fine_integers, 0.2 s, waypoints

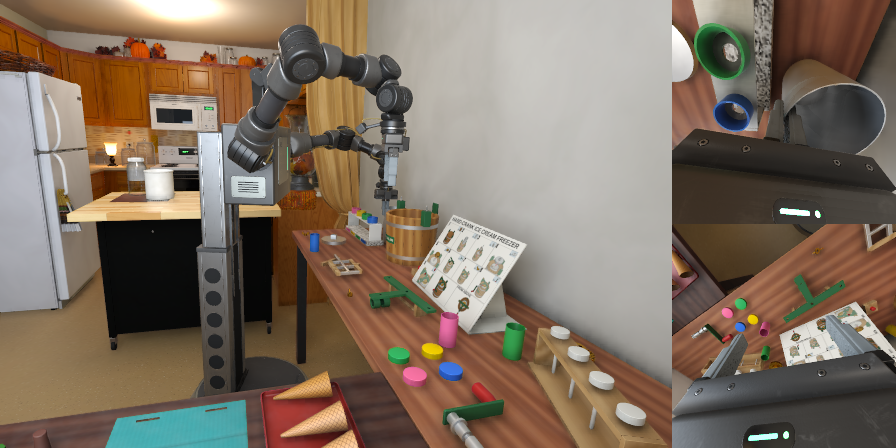R 494 -396 412, 0 0 -100, 0 100 0, 110. L 570 474 151, 0 0 -100, 98 18 0, 4. Base. Camera 385 -1447 519, -3 97 -22, 100 4 3
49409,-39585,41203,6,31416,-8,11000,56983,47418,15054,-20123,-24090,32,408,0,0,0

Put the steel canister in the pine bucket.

49383,-39617,41209,7,31412,-2,11000,57051,47404,16809,-20153,-24118,-34,0,3,0,-5
